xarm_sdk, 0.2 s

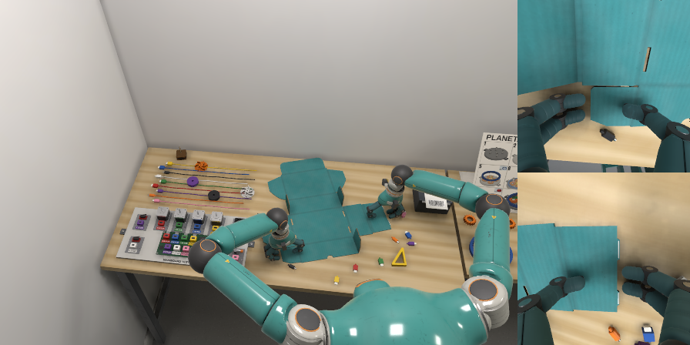R 549 -193 4, -1 14 -99, 1 -99 -14, 46, tips 0 -32 129, 12 31 130, -12 31 130. L 448 195 4, 0 -14 -99, 2 -99 14, 46, tips 0 32 130, 12 -31 131, -12 -31 131. Base. Camera -347 367 1406, 65 -7 -76, -15 -99 -3
right.set_servo_cartesian([549.1, -193.3, 3.7, -172.2, 0.6, 0.8])
right.set_gripper_position(310)
right.move_thumb(0.0, -32.4, 129.5)
right.move_index(11.5, 30.5, 130.3)
right.move_middle(-11.5, 31.0, 130.3)
left.set_servo_cartesian([448.1, 195.0, 4.4, 171.8, 0.2, 1.1])
left.set_gripper_position(311)
left.move_thumb(0.0, 32.2, 129.5)
left.move_index(11.5, -30.7, 130.6)
left.move_middle(-11.5, -31.5, 131.0)
base.move(0.0, 0.0, 0.0)

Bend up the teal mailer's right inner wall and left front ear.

right.set_servo_cartesian([549.3, -191.9, 0.4, -172.2, 0.6, 0.8])
right.set_gripper_position(311)
right.move_thumb(0.0, -33.0, 129.8)
right.move_index(11.5, 30.3, 130.2)
right.move_middle(-11.5, 30.3, 130.2)
left.set_servo_cartesian([447.8, 193.2, 1.6, 171.8, 0.2, 1.1])
left.move_thumb(0.0, 32.3, 129.5)
left.move_index(11.5, -30.4, 130.5)
left.move_middle(-11.5, -31.7, 131.1)
